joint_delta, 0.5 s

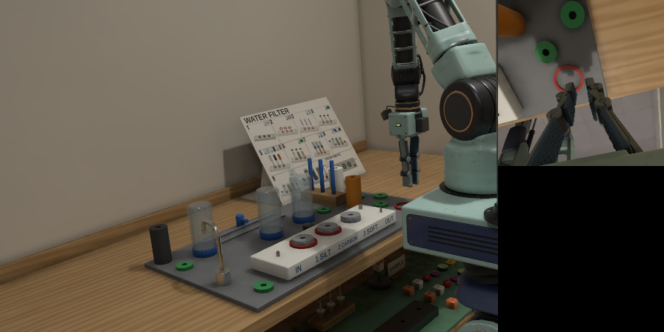R joints 23 34 -25 111 22 40 -61, 364 -313 947, 0 0 -100, -1 -100 0, 19. Torso joints 418. Base. Camera -394 953 1353, 72 -66 -22, -69 -72 -11

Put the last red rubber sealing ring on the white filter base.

R527555536501529442478500 B500500500
